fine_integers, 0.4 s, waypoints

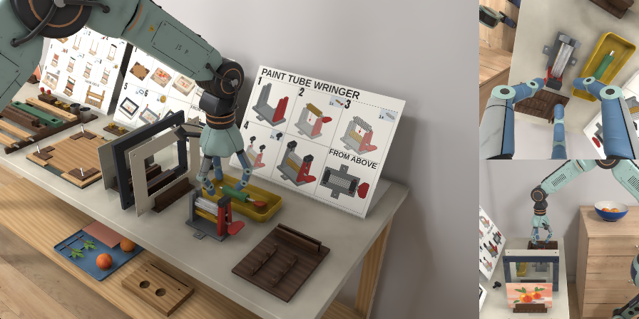R 557 12 139, 3 0 -100, 99 12 3, 53, tips 0 -35 147, 30 17 147, -29 17 147. Base. Camera 63 -639 697, 55 66 -52, 77 -64 0
55684,1167,13903,20708,23393,301,5262,0,-3484,14671,2961,1672,14691,-2942,1722,14670,0,0,0

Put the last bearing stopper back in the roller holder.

60671,5841,14901,25860,17857,-77,5356,0,-3515,14670,3009,1695,14701,-2988,1762,14665,0,0,0
